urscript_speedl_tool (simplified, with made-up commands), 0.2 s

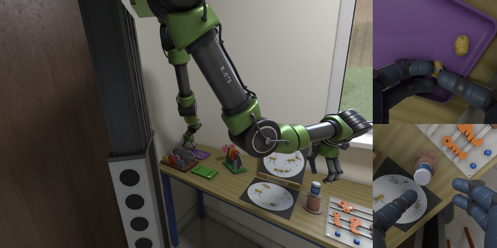R 487 418 578, 0 100 0, 12 0 -99, 43, tips 0 -31 146, 12 30 147, -12 30 147. L -27 594 1279, 1 100 0, -91 0 41, 3, tips 0 11 130, 12 -11 131, -12 -7 131. Base. Camera 1381, -3 27 96, 100 9 0

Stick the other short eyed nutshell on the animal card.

right: speedl(in_tool([0.000, 0.000, 0.000, 0.00, 0.00, 0.00]), a=5)
right: rq_move(167)
right: set_thumb([0.000, 0.000, 0.000])
right: set_index([0.000, 0.000, 0.000])
right: set_middle([0.000, 0.000, 0.000])
left: speedl(in_tool([0.000, 0.000, 0.000, 0.00, 0.00, 0.00]), a=5)
left: rq_move(255)
left: set_thumb([0.000, -0.023, -0.002])
left: set_index([0.000, 0.018, -0.002])
left: set_middle([0.000, -0.011, -0.005])
set_base([0.000, 0.000, 0.00])
